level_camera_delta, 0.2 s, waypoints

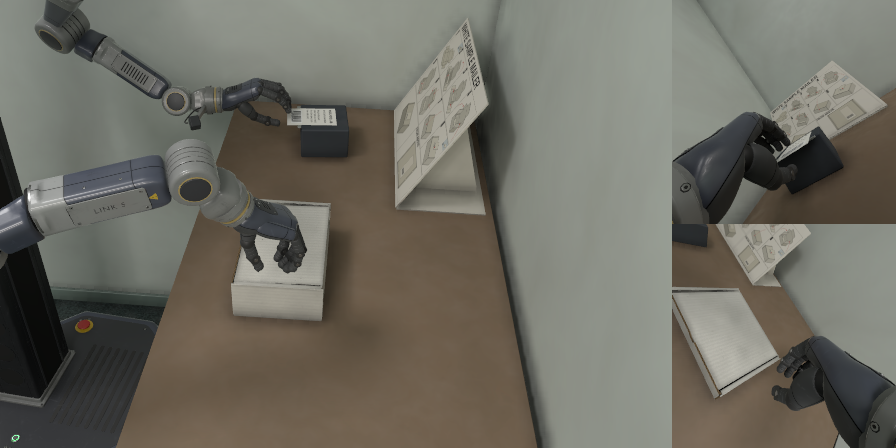R -74 733 826, 0 100 0, 89 0 46, 20, tips 15 29 125, 21 64 125, 4 64 126, -12 65 122, -27 67 109. L -95 815 1428, 82 57 5, -57 82 -3, 30, tips 15 -24 124, 21 -69 126, 4 -69 126, -12 -70 122, -28 -72 109. Base. Camera 895, 3 62 78, 100 -4 0

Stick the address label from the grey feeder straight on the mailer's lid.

R500500500500500500499t500500500i500500500m500500500r500500500l500500500 L518501501500500500501t500500500m500500500r500500500l500500500 B500500500
